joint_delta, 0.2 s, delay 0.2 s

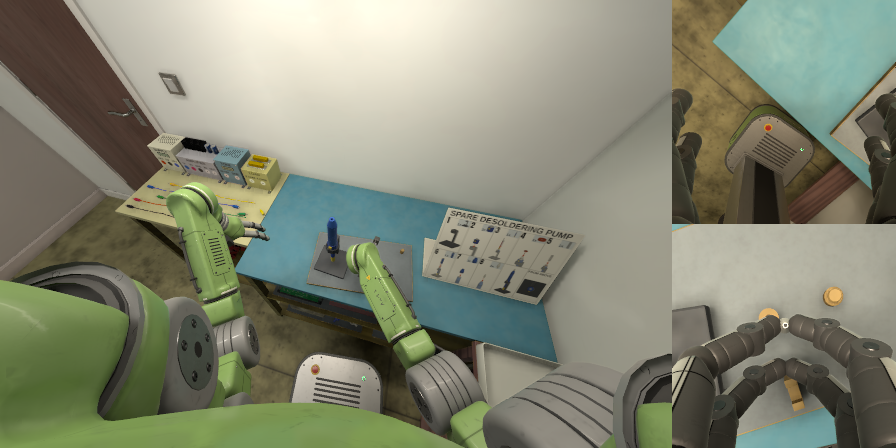R joints -30 -34 79 42 137 84 -61, 479 -53 80, 38 -13 -92, -32 -95 0, 4, tips 18 -9 147, 18 11 147, -18 7 146, -18 -5 146. L joints 30 -30 72 80 127 148 -140, 415 359 233, 18 -2 -98, 60 -79 13, 126, tips 18 74 147, 18 -74 147, -18 -74 147, -18 74 147. Torso joints 815. Base. Camera 104 12 852, 57 9 -82, 15 -99 0

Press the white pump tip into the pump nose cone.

R501435626581472654305496t500509496i500486493m500488495r500511495 L499499507496495506496500 T497 B500500500
